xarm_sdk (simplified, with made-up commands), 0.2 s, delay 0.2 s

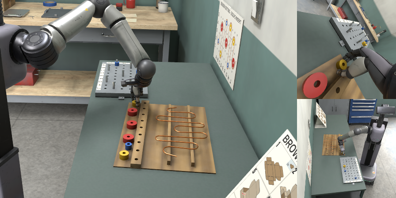R 342 -404 25, 0 0 -100, 83 56 0, 35, tips 13 15 105, 20 63 106, 5 63 106, -8 34 55. Base. Camera -938 -889 689, 86 29 -43, 34 -94 4
arm.set_servo_cartesian([342.3, -403.6, 24.6, 179.9, 0.0, 124.0])
arm.set_gripper_position(372)
arm.move_thumb(12.7, 15.1, 104.6)
arm.move_index(19.6, 62.9, 105.7)
arm.move_middle(4.8, 62.9, 105.5)
arm.move_ring(-8.3, 33.7, 55.1)
base.move(0.0, 0.0, 0.0)

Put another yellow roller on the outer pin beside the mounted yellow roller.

arm.set_servo_cartesian([342.4, -404.0, 19.7, 179.8, 0.0, 124.0])
arm.set_gripper_position(102)
arm.move_thumb(12.6, 22.3, 104.6)
arm.move_index(19.6, 52.4, 105.8)
arm.move_middle(4.8, 52.9, 105.7)
arm.move_ring(-8.3, 33.8, 55.2)
